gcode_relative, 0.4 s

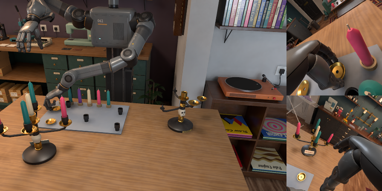R 522 -299 1254, 15 13 -98, 99 -8 14, 96, tips 17 -13 122, 29 106 123, 6 107 125, -18 107 121. L 464 -272 887, 0 -2 -100, -34 94 -2, 46, tips 16 -9 124, 26 -71 125, 6 -71 125, -13 -40 63. Camera 1568 350 1557, -89 -8 -44, -11 99 3

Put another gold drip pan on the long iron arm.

T1 G91 G1 X0.0 Y-0.3 Z0.0
T2 G91 G1 X9.4 Y45.4 Z46.7 A0.4 B0.0 C2.3 S31.2
T2 M100 (ring) -0.1 0.0 -2.8
